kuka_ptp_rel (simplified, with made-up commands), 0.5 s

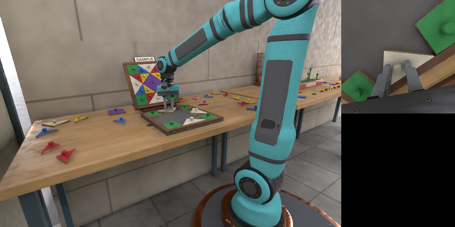R joints -4 -8 121 0 66 40, 546 31 32, 0 0 -100, 59 81 0, 25. Camera -183 603 286, 75 -60 -29, -63 -77 -4

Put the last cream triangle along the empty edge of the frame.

PTP_REL {A1 -4.40, A2 1.09, A3 -6.54, A4 -0.01, A5 5.51, A6 7.00}
GRIP(35.9)
